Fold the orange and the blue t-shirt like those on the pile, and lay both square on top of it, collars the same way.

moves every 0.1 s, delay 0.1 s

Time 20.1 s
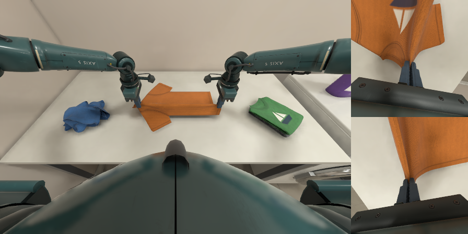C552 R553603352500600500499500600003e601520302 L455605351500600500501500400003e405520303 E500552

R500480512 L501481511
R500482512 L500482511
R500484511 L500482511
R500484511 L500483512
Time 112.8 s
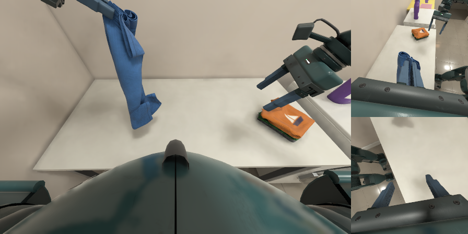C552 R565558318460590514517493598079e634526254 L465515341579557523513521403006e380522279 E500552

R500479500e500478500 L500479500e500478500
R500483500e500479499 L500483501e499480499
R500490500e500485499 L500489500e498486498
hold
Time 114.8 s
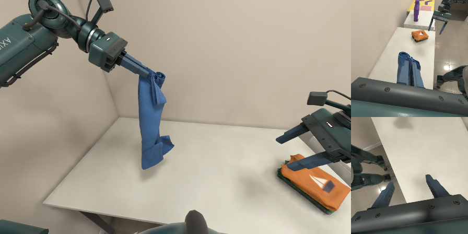C535 R576565305462590519530493595079e636532232 L480522341581557512500521402006e387529290 E508535

hold
hold
hold
R489493504501499506500
R478485508503499511500
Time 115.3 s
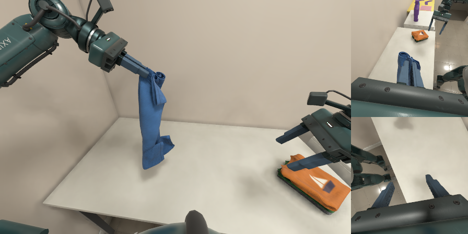C535 R576565305462590519530493595079e636532232 L480522341581557512500521402006e387529290 E508535

R473482510504500514500
R474483510504500514497
R474483510503499514500
R474483511503499514500 L500500500
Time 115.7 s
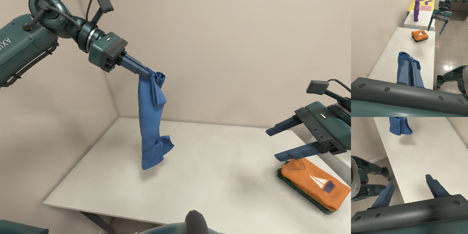C535 R566559308446581522530494595077e636531234 L480522341581557512500521402006e387529290 E508535

R474483511504500515500
R473483510504500515500
R474483509504499514500
R474483510504499514500
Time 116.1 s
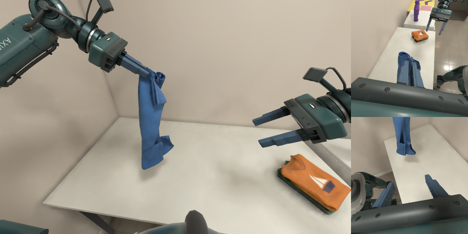C535 R556552312432569525530496595076e635530238 L480523341581557512500521402006e387529290 E508535

R474483511503499514497e498494510
R473483510503499514500e497494512
R474483510504500514500
R474483510504500514500
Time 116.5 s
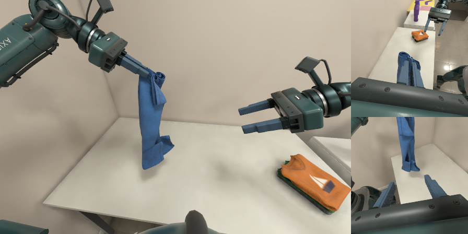C535 R545545316419552526529498596073e634528243 L480522341581557512500521402006e387529290 E508535

R474483510504500514500
R474483510504499515497
R474483510503499515500
R475484510503500513500
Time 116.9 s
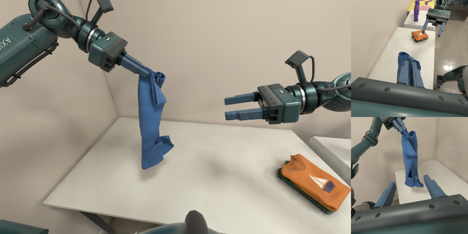C535 R533538320410533527529499596070e632529250 L480522341581557512500521402006e387529290 E508535

R484490506502500508500
hold
hold
hold
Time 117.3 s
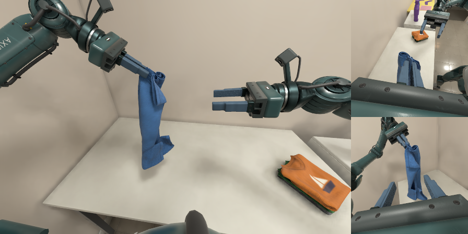C535 R525532323405518527528500596070e631531255 L480522341581557512500521402006e387529290 E508535

hold
hold
hold
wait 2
R498500503500503500497 L502499502500495500500
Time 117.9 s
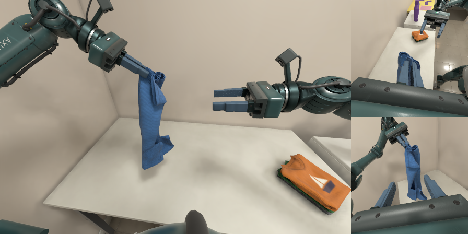C535 R525532323405518527528500596070e631531255 L480522341581557512500521402006e387529290 E508535

R497500505500506500496 L504499504500489500500
R496500505500507500500 L505499504500487500500
R496500505500507500500 L504499504500487500500
R496500506500507500500 L504499505500487500500
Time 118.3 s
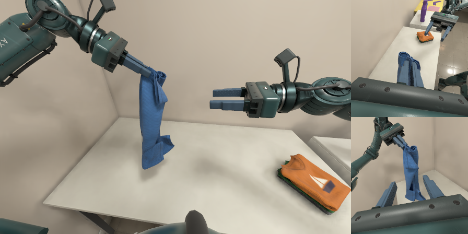C535 R524532324408518534534500594066e630529255 L481522342579557522512521403006e386528289 E508535

R496500505500507500495 L505498505500487500500
R496500505500507500500 L505498505500487500500
R496500505501507500500 L505499505500487500500
R496500505500507500500 L505499505500487499500
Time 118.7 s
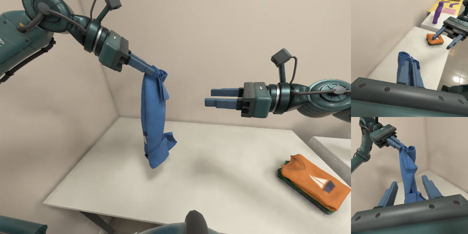C535 R522532327411518543544500590061e629524255 L483522344573558537530521407006e386525289 E508535

R496500506500507500496 L505499505500487500500
R496500505500507500500 L504499504500487500495
R497500505500507500497 L504499504500487500500
R496500505500507500500 L504499505500487500500e506488502
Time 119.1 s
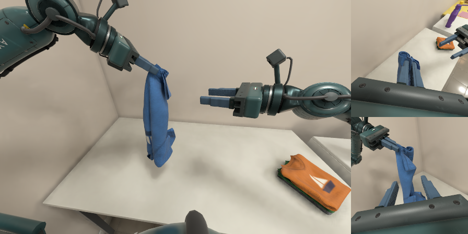C535 R520532329416517552553500585057e626515256 L485521346565557550547521414005e388522289 E508535

R496500506500507500500 L505498505500487500500
R496500506500507500500 L505499505500487500500
R497500506500508499496 L505499505500487500500
R497500506500508499500 L504499505500487500500
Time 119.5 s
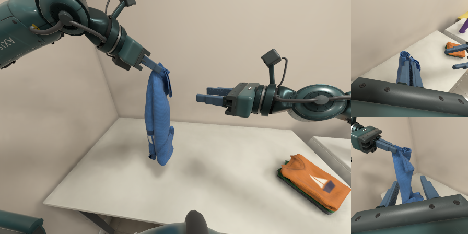C535 R519532331421517559560500580054e620502256 L487521348556557560560521423004e391517291 E508535

R496499505500507500500 L504499505500487500500
R496500505500507500500 L505499505500487500500
R497500506500507500495 L505499505500487500500
R496500506500507500500e482484504 L504499505500486500500
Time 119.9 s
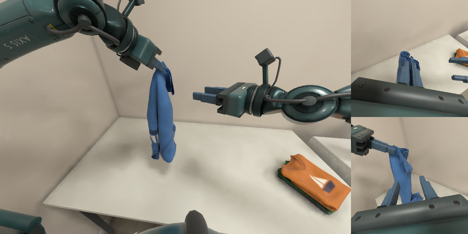C535 R517532333429518568569500572050e612492256 L489520350542558570575521438004e397512294 E508535

R496500505500507500500e484487505 L504498504500487500500
L503499502500492500500
hold
R500500500
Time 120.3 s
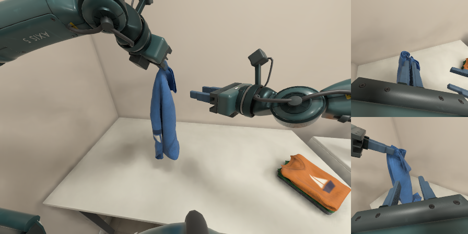C535 R516533335435518574575500566045e606486258 L491520352530558576585521451004e403508297 E508535

hold
hold
hold
hold
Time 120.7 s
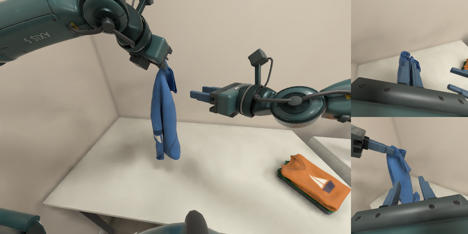C535 R516533335435518574575500566045e606486258 L491520352529558576585521451004e403508297 E508535

hold
hold
hold
hold
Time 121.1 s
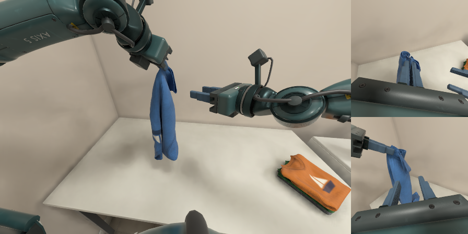C535 R516533336435518574575500566045e606486258 L491520352529558576585521451004e403508297 E508535

hold
hold
hold
hold
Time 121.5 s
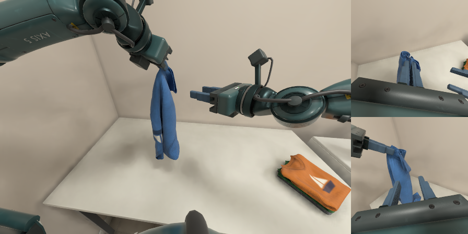C535 R516533336435518574575500566045e606486258 L491520352529558576585521451004e403508297 E508535

hold
hold
hold
hold
hold
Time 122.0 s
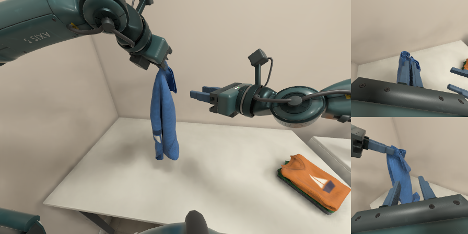C535 R516533336435518574575500566045e606486258 L491520352529558576585521451004e403508297 E508535

hold
R493502506e495501510
R486504512500500500497e490504519
R482506515e487503522
R483505515500500500497e485502520
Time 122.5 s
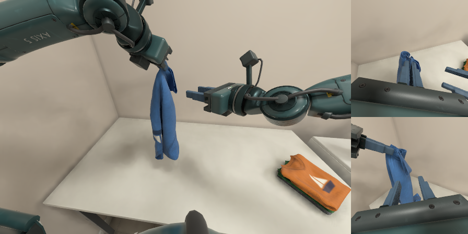C535 R512534339435518574575500566042e604487262 L491520352529558576585521451004e403508297 E508535

R484504513e484500518 L500499500
R483505513e483501518
R484505514
R485504513
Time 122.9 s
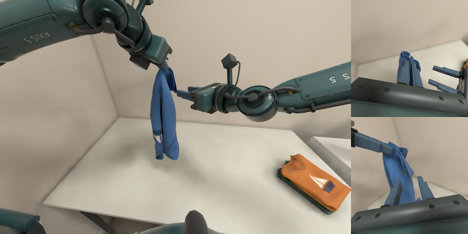C535 R505536345435518574575500566040e597488270 L491520352529558576585521451004e403508297 E508535

R491503508
R497501503501500500497
R500500500
hold
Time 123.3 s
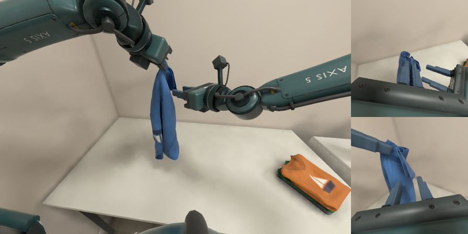C535 R501537347435517574575500566037e592488274 L491520352530558576585521451004e403508297 E508535

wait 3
L500500500
hold
R496500504
R492501508
R490502511
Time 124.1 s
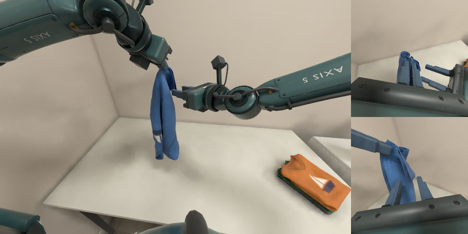C535 R501537348435517574575500566037e592489275 L491520352529558576585521451004e403508297 E508535

R490502512
R491501511
R491501510
R494501507
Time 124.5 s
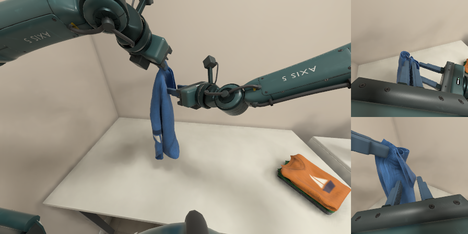C535 R497537353435517574575500566037e588490279 L491520352529558576585521451004e403508297 E508535

hold
hold
R500500499500500500491
hold
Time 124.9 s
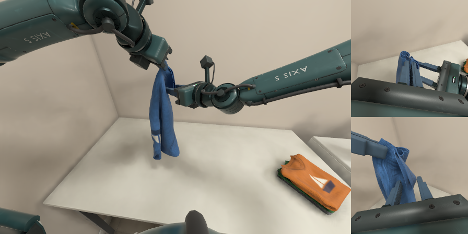C535 R495538354435517574575500566037e586490280 L491520352530558576585521451004e403508297 E508535

hold
hold
R500500500500500500490
hold
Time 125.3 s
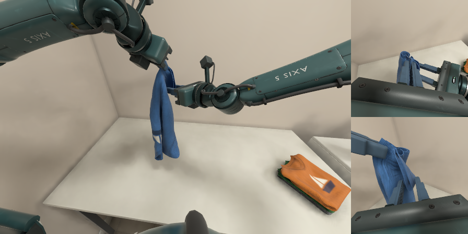C535 R495538354435517574575500566028e586490280 L491520352530558576585521451004e403508297 E508535

R500500500500500500497
hold
R500500500500500500492
hold
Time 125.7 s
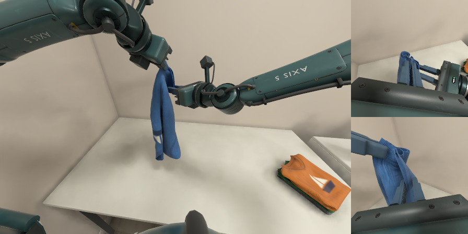C535 R495538354435517574575500566012e586490280 L491520352530558576585521451004e403508297 E508535

hold
R500500500500500500503
R500500500500500500495
hold
